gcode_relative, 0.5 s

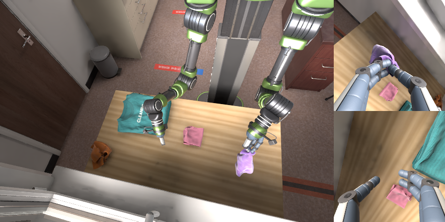R 581 -352 983, 17 0 -98, -85 -51 -15, 40, tips 0 -29 146, 12 28 147, -12 28 147. L 599 90 1140, 42 0 -91, 59 -76 27, 0, tips 0 5 145, 12 -6 147, -12 -7 147. Base. Camera 881 -130 2022, -41 -20 -89, -21 97 -11

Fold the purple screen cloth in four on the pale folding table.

T1 G91 G1 X0.0 Y-1.9 Z-0.7 A0.0 B0.0 C0.0 S40.1
T2 G91 G1 X-0.3 Y-2.1 Z0.3
M100 (base) 0.0 15.9 0.0
